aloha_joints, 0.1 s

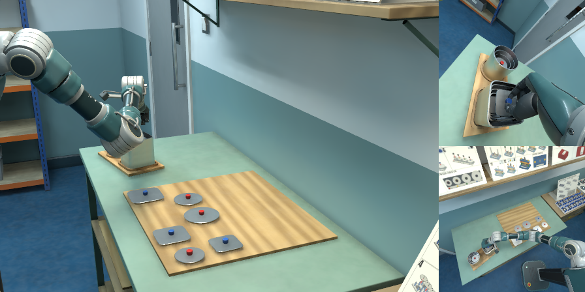R joints 24 33 -8 87 35 -71 -4, 607 -306 952, -1 -4 -100, 99 16 -1, 3, tips 15 33 124, 16 58 126, 7 45 63, -10 43 56, -22 42 51. Torso joints 826. Base. Camera -1221 -682 1510, 95 4 -32, 3 -100 -2
[0.418, 0.569, -0.145, 1.527, 0.607, -1.235, -0.072, 0.03, 0.015, 0.033, 0.124, 0.016, 0.058, 0.126, 0.007, 0.045, 0.063, -0.010, 0.043, 0.056, -0.022, 0.042, 0.051, 0.826, 0.000, 0.000, 0.000]

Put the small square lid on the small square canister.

[0.399, 0.555, -0.152, 1.488, 0.597, -1.180, -0.088, 0.01, 0.017, 0.046, 0.119, 0.018, 0.046, 0.121, 0.007, 0.044, 0.063, -0.010, 0.043, 0.056, -0.021, 0.042, 0.051, 0.826, 0.000, 0.000, 0.000]
